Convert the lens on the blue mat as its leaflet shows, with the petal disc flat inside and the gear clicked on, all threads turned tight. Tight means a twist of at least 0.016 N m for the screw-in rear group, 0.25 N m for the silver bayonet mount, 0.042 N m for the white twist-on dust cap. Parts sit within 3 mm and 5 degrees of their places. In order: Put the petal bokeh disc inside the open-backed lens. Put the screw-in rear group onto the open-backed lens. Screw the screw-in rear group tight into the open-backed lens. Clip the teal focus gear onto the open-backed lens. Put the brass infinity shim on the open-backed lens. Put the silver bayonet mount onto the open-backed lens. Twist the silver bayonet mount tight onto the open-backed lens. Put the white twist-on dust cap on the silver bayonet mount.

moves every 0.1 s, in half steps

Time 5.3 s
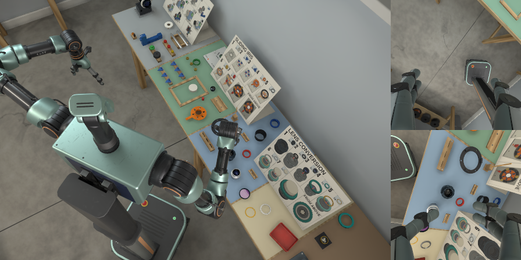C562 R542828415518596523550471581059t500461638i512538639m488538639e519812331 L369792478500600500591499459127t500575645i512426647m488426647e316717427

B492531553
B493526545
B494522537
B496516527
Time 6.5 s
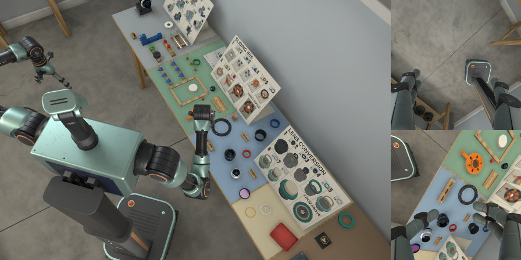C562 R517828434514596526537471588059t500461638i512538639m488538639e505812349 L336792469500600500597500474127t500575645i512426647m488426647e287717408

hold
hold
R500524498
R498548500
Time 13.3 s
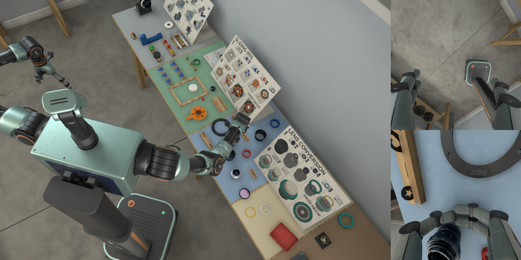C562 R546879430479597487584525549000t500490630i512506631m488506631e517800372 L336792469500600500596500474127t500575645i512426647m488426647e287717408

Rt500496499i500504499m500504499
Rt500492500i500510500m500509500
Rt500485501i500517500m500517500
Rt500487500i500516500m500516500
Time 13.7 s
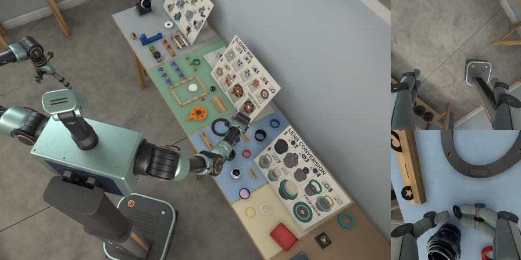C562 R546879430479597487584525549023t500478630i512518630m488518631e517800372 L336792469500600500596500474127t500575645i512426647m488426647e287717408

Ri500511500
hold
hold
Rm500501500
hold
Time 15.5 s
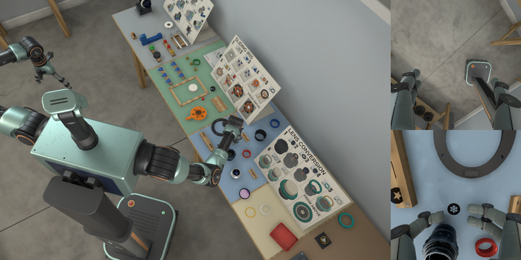C562 R548878431498600499586502550036t500473629i512526630m488526630e514805362 L336792469500600500596500474127t500575645i512426647m488426647e287717408

R502498499
R500498500500500498500
hold
hold
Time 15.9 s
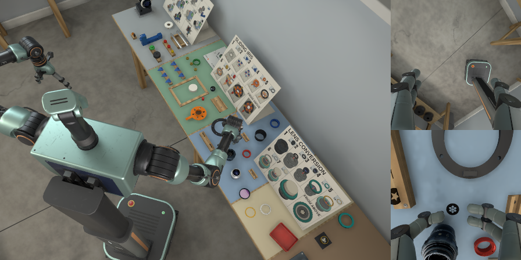C562 R548878431500600500586500550036t500473629i512526630m488526630e514806361 L336792469500600500596500474127t500575645i512426647m488426647e287717408

hold
R495510495
R492520492
R493518494
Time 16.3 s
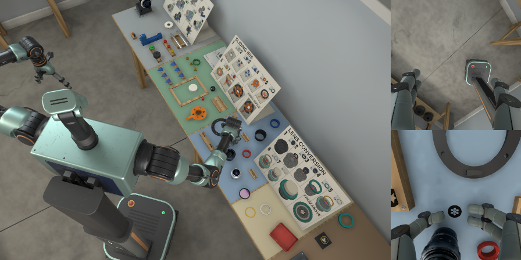C562 R547881430500600500586500550036t500473629i512526630m488526630e513806361 L336792469500600500597500474127t500575645i512426647m488426647e287717408

R497510497
R499504498
hold
hold
Rt500505500i500495500m500496500
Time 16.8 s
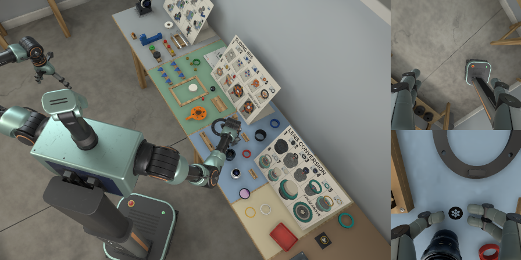C562 R547881430500600500586500550036t500473629i512526630m488526630e513807361 L336792469500600500596500474127t500575645i512426647m488426647e287717408

hold
Rt500505500m500495500
Ri500496501m500496501
Ri500496501m500496501
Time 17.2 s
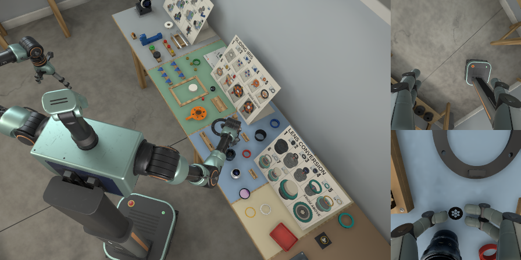C562 R547881431500600500586500550026t500478629i512521630m488521630e513807361 L336792469500600500597500474127t500575645i512426647m488426647e287717408

Rt500502500i500496500m500496500
Rt500503500i500495500m500495500
Rt500503500i500495500m500495500
Rt500503500i500495500m500495500
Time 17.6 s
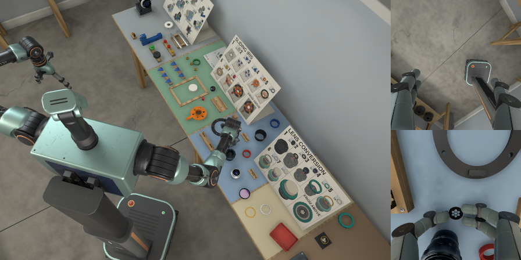C562 R547881430500600500586500550019t500481629i512517630m488517630e513807361 L336792469500600500596500474127t500575645i512426647m488426647e287717408

Rt500503500i500495500m500495500
Rt500499500i500499500m500499500
R500502498t500501499i500498499m500498499
Rt500502498
Rt500504498i500497499m500497499
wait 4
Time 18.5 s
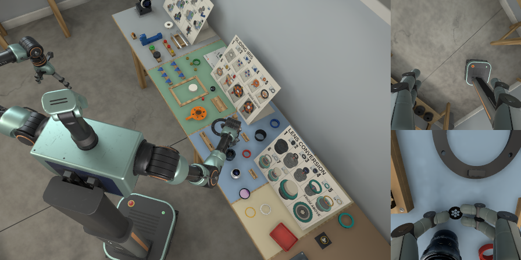C562 R547881431500600500586500550017t500481629i512515630m488515630e513807361 L336792469500600500596500474127t500575645i512426647m488426647e287717408

R499480498
R499456496
R502428490500498500500
R505418479500496500500
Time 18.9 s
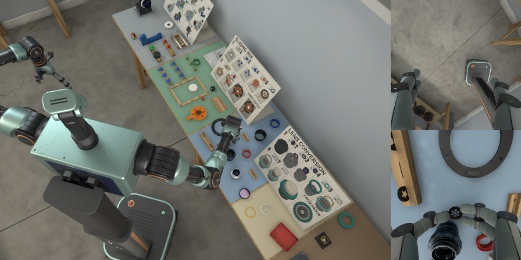C562 R547873430500600500586500551017t500481629i512515631m488515631e515806357 L336792469500600500597500474127t500575645i512426647m488426647e287717408

R510436453500490500500
R511468431500484502500
R509488430500484502500
R507500448500488502500
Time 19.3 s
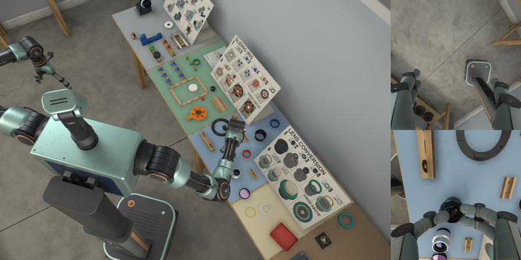C562 R549864418500600500581500559017t500481629i512515631m488515631e523801342 L336792469500600500596500474127t500575645i512426647m488426647e287717408

R505508472
R502510490500498500500
hold
hold
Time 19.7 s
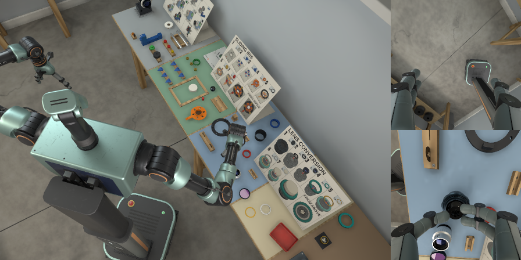C562 R549866414500600500579500561017t500481629i512515631m488515631e524800339 L336792469500600500597500474127t500575645i512426647m488426647e288717408

hold
hold
hold
R500500498
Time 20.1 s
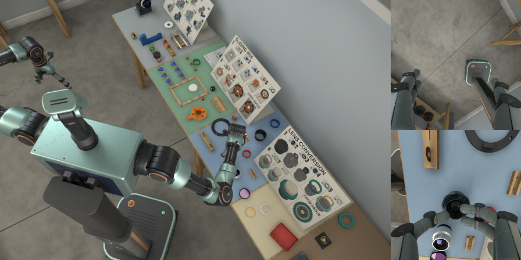C562 R549866414500600500579500561017t500481629i512515631m488515631e524800339 L336792469500600500597500474127t500575645i512426647m488426647e287717408

hold
hold
hold
hold
R498504500
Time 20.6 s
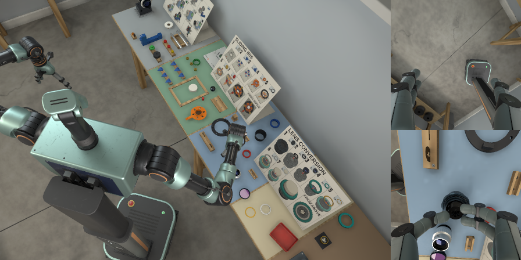C562 R549866414500600500579500561017t500481629i512515631m488515631e524800339 L336792469500600500596500474127t500575645i512426647m488426647e287717408

R498510500
R500510500
R500506500
hold
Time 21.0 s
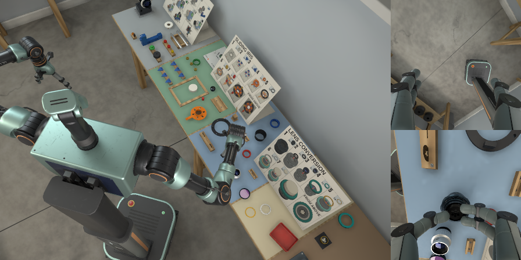C562 R549868415500600499579501561017t500481629i512515631m488515631e523801340 L336792469500600500596500474127t500575645i512426647m488426647e287717408

R500498500
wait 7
Rt500502499i500498499m500498499
Rt500500501i500499500m500499500
Rt500498500i500502500m500502500
